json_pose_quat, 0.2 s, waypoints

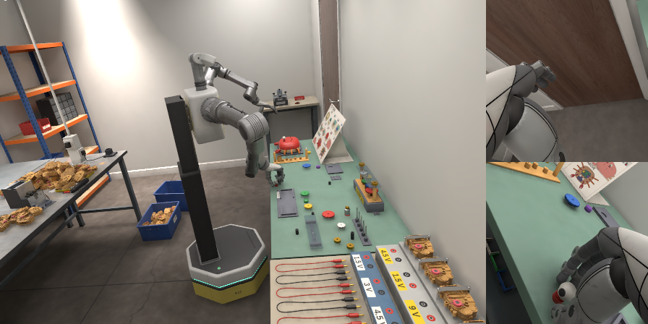R 319 -331 20, 6 2 -100, 96 26 6, 25, tips 15 28 134, 26 70 135, 7 68 136, -11 43 71. L 556 437 173, 0 0 -100, -98 -18 0, 104, tips 6 38 115, 25 -142 112, 7 -143 113, -11 -143 109. Base. Camera -164 -1786 807, 20 90 -38, 95 -27 -15
{"right": {"position": [0.319, -0.331, 0.020], "rotation": [0.019, 0.608, 0.794, 0.026], "gripper": 0.025, "thumb": [0.015, 0.028, 0.134], "index": [0.026, 0.070, 0.135], "middle": [0.007, 0.068, 0.136], "ring": [-0.011, 0.043, 0.071]}, "left": {"position": [0.556, 0.437, 0.173], "rotation": [0.000, 0.767, -0.642, 0.000], "gripper": 0.104, "thumb": [0.006, 0.038, 0.115], "index": [0.025, -0.142, 0.112], "middle": [0.007, -0.143, 0.113], "ring": [-0.011, -0.143, 0.109]}, "base": [0.000, 0.000, 0.000]}

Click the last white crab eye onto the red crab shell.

{"right": {"position": [0.319, -0.331, 0.021], "rotation": [0.020, 0.608, 0.793, 0.026], "gripper": 0.018, "thumb": [0.016, 0.032, 0.134], "index": [0.026, 0.066, 0.135], "middle": [0.007, 0.063, 0.135]}, "left": {"rotation": [-0.001, 0.770, -0.638, 0.001], "thumb": [0.006, 0.040, 0.114], "index": [0.025, -0.143, 0.112]}, "base": [0.000, 0.001, 0.001]}
